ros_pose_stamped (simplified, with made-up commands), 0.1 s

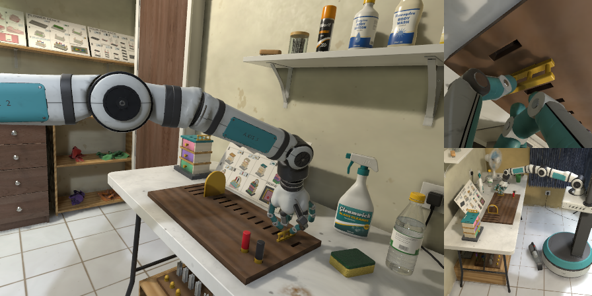R 875 -33 797, 28 19 -94, -21 97 14, 22, tips 0 -16 146, -20 7 93, 12 16 146, -12 17 147, -76 -25 147. Base. Camera 350 -537 1153, 47 86 -20, 88 -46 10
pose: {position: {x: 0.8754, y: -0.0327, z: 0.7973}, orientation: {x: -0.094, y: 0.981, z: 0.084, w: 0.148}}
gripper: {position: 0.0216}
thumb: {thumb_x: 0.0000, thumb_y: -0.0162, thumb_z: 0.1463}
index: {index_x: -0.0199, index_y: 0.0068, index_z: 0.0929}
middle: {middle_x: 0.0118, middle_y: 0.0160, middle_z: 0.1465}
ring: {ring_x: -0.0119, ring_y: 0.0165, ring_z: 0.1470}
little: {little_x: -0.0756, little_y: -0.0248, little_z: 0.1466}
base: {forward: 0.0000, left: 0.0000, turn_left: 0.000}

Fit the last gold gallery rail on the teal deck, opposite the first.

pose: {position: {x: 0.8761, y: -0.0328, z: 0.7887}, orientation: {x: -0.098, y: 0.981, z: 0.084, w: 0.147}}
gripper: {position: 0.0223}
thumb: {thumb_x: 0.0000, thumb_y: -0.0163, thumb_z: 0.1463}
index: {index_x: -0.0200, index_y: 0.0068, index_z: 0.0935}
middle: {middle_x: 0.0120, middle_y: 0.0160, middle_z: 0.1464}
ring: {ring_x: -0.0119, ring_y: 0.0167, ring_z: 0.1470}
little: {little_x: -0.0749, little_y: -0.0240, little_z: 0.1467}
base: {forward: 0.0001, left: 0.0000, turn_left: 0.000}
